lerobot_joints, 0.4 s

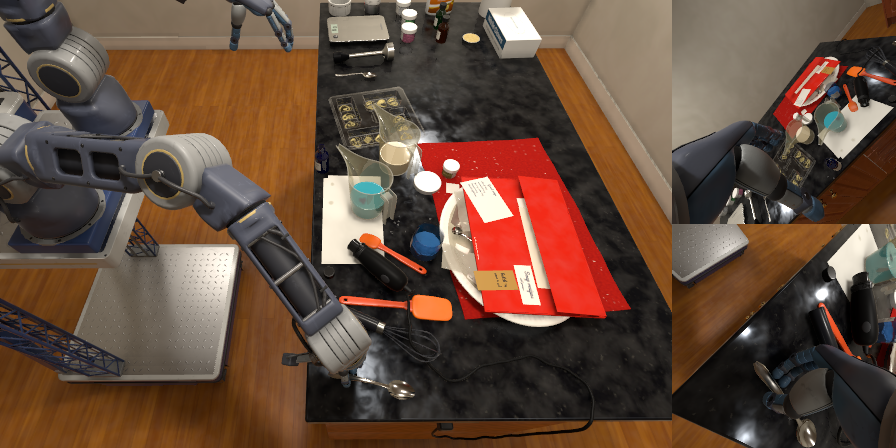R joints 10 74 -39 58 57 59 -136, 781 -430 20, 5 -52 -85, 21 84 -50, 17, tips 13 24 104, 20 55 105, 5 54 106, -9 34 56. L joints -1 -4 7 118 -9 30 15, 622 75 375, 0 0 -100, -100 0 0, 81, tips 13 10 103, 18 -89 104, 3 -89 105, -11 -90 102. Torso joints 668. Camera 757 -575 760, 0 55 -84, 100 -1 0
{"right_j1.pos": 10.5, "right_j2.pos": 74.4, "right_j3.pos": -39.3, "right_j4.pos": 57.6, "right_j5.pos": 56.9, "right_j6.pos": 59.0, "right_j7.pos": -136.3, "right_grip.pos": 22, "right_thumb_x.pos": 12.9, "right_thumb_y.pos": 24.1, "right_thumb_z.pos": 104.5, "right_index_x.pos": 20.2, "right_index_y.pos": 54.6, "right_index_z.pos": 105.3, "right_middle_x.pos": 5.1, "right_middle_y.pos": 53.6, "right_middle_z.pos": 105.7, "right_ring_x.pos": -8.5, "right_ring_y.pos": 33.8, "right_ring_z.pos": 55.7, "left_j1.pos": -1.4, "left_j2.pos": -4.2, "left_j3.pos": 6.7, "left_j4.pos": 118.2, "left_j5.pos": -9.0, "left_j6.pos": 29.6, "left_j7.pos": 14.6, "left_grip.pos": 100, "left_thumb_x.pos": 12.6, "left_thumb_y.pos": 10.3, "left_thumb_z.pos": 103.3, "left_index_x.pos": 17.8, "left_index_y.pos": -89.0, "left_index_z.pos": 104.3, "left_middle_x.pos": 3.4, "left_middle_y.pos": -89.5, "left_middle_z.pos": 105.3, "left_ring_x.pos": -10.6, "left_ring_y.pos": -90.1, "left_ring_z.pos": 102.1, "t1.pos": 668.0}

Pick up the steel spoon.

{"right_j1.pos": 11.1, "right_j2.pos": 75.1, "right_j3.pos": -39.1, "right_j4.pos": 56.7, "right_j5.pos": 57.0, "right_j6.pos": 59.0, "right_j7.pos": -136.3, "right_grip.pos": 3, "right_thumb_x.pos": 12.9, "right_thumb_y.pos": 30.4, "right_thumb_z.pos": 104.5, "right_index_x.pos": 20.2, "right_index_y.pos": 45.4, "right_index_z.pos": 105.4, "right_middle_x.pos": 5.2, "right_middle_y.pos": 43.6, "right_middle_z.pos": 104.8, "right_ring_x.pos": -8.6, "right_ring_y.pos": 33.6, "right_ring_z.pos": 55.3, "left_j1.pos": -1.4, "left_j2.pos": -4.2, "left_j3.pos": 6.7, "left_j4.pos": 118.2, "left_j5.pos": -9.0, "left_j6.pos": 29.6, "left_j7.pos": 14.6, "left_grip.pos": 100, "left_thumb_x.pos": 12.6, "left_thumb_y.pos": 10.3, "left_thumb_z.pos": 103.3, "left_index_x.pos": 17.8, "left_index_y.pos": -89.0, "left_index_z.pos": 104.3, "left_middle_x.pos": 3.4, "left_middle_y.pos": -89.5, "left_middle_z.pos": 105.3, "left_ring_x.pos": -10.6, "left_ring_y.pos": -90.1, "left_ring_z.pos": 102.1, "t1.pos": 668.0}
